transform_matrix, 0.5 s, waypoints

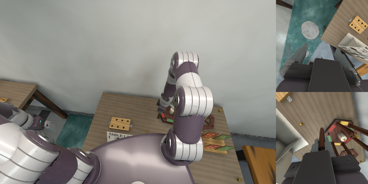R 347 -263 214, 1 1 -100, 77 -64 1, 21. L 280 420 406, -1 -1 -100, 0 -100 1, 94. Base. Camera 11 -14 1020, 55 -12 -83, -21 -98 0
right matrix: 0.643 0.766 0.013 0.347 0.766 -0.643 0.008 -0.263 0.014 0.005 -1.000 0.214; gripper: 0.021
left matrix: 1.000 -0.001 -0.008 0.280 -0.001 -1.000 -0.008 0.420 -0.008 0.008 -1.000 0.406; gripper: 0.094
base: 0.000 0.000 0.000

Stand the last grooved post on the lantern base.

right matrix: 0.446 0.895 0.012 0.343 0.895 -0.446 -0.011 -0.333 -0.005 0.016 -1.000 0.200; gripper: 0.000
left matrix: 1.000 -0.001 -0.008 0.280 -0.001 -1.000 -0.006 0.419 -0.008 0.006 -1.000 0.406
